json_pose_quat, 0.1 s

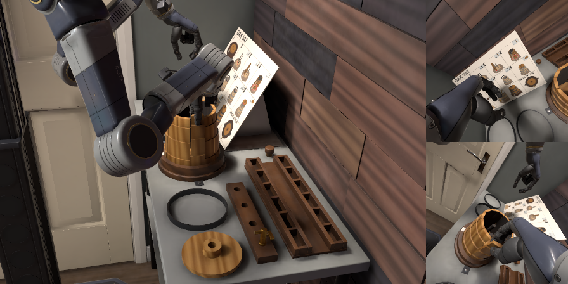R 357 -5 175, -1 9 -100, 8 99 9, 5, tips 15 36 124, 23 55 126, 6 57 125, -10 43 56, -22 42 51. L 378 272 251, 0 0 -100, -100 -9 0, 24, tips 15 -27 125, 24 -66 126, 6 -66 125, -10 -40 66, -22 -39 60. Base. Camera 149 -1027 703, 21 84 -50, 97 -23 3
{"right": {"position": [0.357, -0.005, 0.175], "rotation": [0.007, -0.042, -0.998, -0.047], "gripper": 0.005, "thumb": [0.015, 0.036, 0.124], "index": [0.023, 0.055, 0.126], "middle": [0.006, 0.057, 0.125], "ring": [-0.010, 0.043, 0.056], "little": [-0.022, 0.042, 0.051]}, "left": {"position": [0.378, 0.272, 0.251], "rotation": [0.002, -0.737, 0.676, 0.000], "gripper": 0.024, "thumb": [0.015, -0.027, 0.125], "index": [0.024, -0.066, 0.126], "middle": [0.006, -0.066, 0.125], "ring": [-0.010, -0.040, 0.066], "little": [-0.022, -0.039, 0.060]}, "base": [0.000, 0.000, 0.000]}

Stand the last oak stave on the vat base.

{"right": {"position": [0.357, -0.005, 0.174], "rotation": [0.007, -0.041, -0.998, -0.044], "gripper": 0.000, "thumb": [0.017, 0.054, 0.118], "index": [0.021, 0.045, 0.121], "middle": [0.005, 0.050, 0.121], "little": [-0.021, 0.042, 0.051]}, "left": {"little": [-0.021, -0.039, 0.059]}}
